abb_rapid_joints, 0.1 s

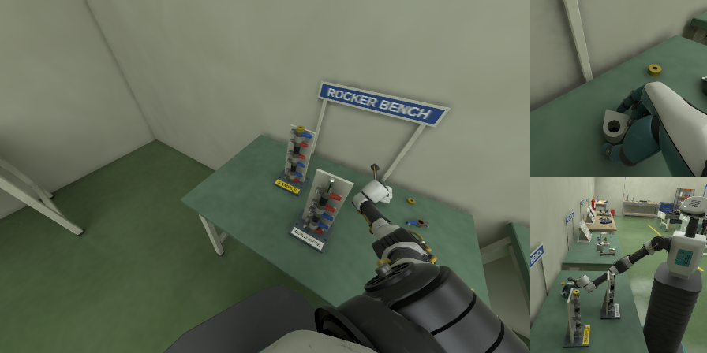R joints 10 46 43 -4 -42 131, 345 -789 17, 50 -28 -82, -48 -88 0, 33, tips 15 14 124, 15 80 125, 7 43 74, -10 40 66, -21 39 60. Torso joints 340. Base. Head -26 44. Camera 84 -43 703, 62 -32 -72, -44 -90 1
MoveAbsJ [10.4,45.9,43.1,-4.0,-42.1,130.6], vmax, fine, tool0;
g_MoveTo 32.8;
Set_thumb [15.3,13.8,124.5];
Set_index [15.1,80.1,125.2];
Set_middle [6.6,43.1,73.7];
Set_ring [-9.9,40.1,66.5];
Set_little [-21.3,39.2,60.1];
Set_torso [340.4];
Set_base [0.0,0.0,0.0];
Set_head [-26.3,43.7];

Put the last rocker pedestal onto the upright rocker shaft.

MoveAbsJ [10.7,45.8,42.7,-4.3,-42.0,130.7], vmax, fine, tool0;
g_MoveTo 33.5;
Set_thumb [15.3,13.1,124.5];
Set_index [15.2,80.6,125.2];
Set_middle [6.6,43.1,73.8];
Set_ring [-10.0,41.0,65.9];
Set_little [-21.1,39.2,60.2];
Set_base [-0.1,-0.3,0.0];
Set_head [-26.2,43.7];
